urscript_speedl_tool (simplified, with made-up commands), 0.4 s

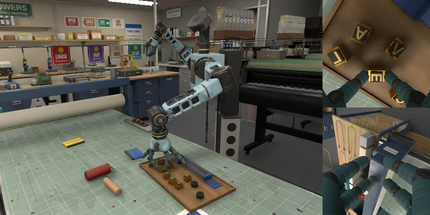R -113 59 1841, -52 82 24, 63 56 -53, 18, tips 19 -17 131, 19 17 131, -19 17 131, -19 -17 131. L -9 480 873, 5 99 13, 94 0 -34, 112, tips 19 92 115, 19 -92 115, -19 -18 132, -19 19 132. Base. Camera 514, -1 26 97, 100 3 0

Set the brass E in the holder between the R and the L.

right: speedl(in_tool([0.000, 0.000, 0.000, 0.00, 0.00, 0.00]), a=5)
right: rq_move(214)
right: set_thumb([0.000, 0.000, 0.000])
right: set_index([0.000, 0.000, 0.000])
right: set_middle([0.000, 0.000, 0.000])
right: set_ring([0.000, 0.000, 0.000])
left: speedl(in_tool([0.035, -0.014, -0.091, -0.01, 0.00, 0.09]), a=5)
left: rq_move(0)
left: set_thumb([0.000, 0.000, 0.000])
left: set_index([0.000, 0.000, 0.000])
left: set_middle([0.000, 0.000, 0.000])
left: set_ring([0.000, 0.000, 0.000])
set_base([0.000, 0.000, 0.000])
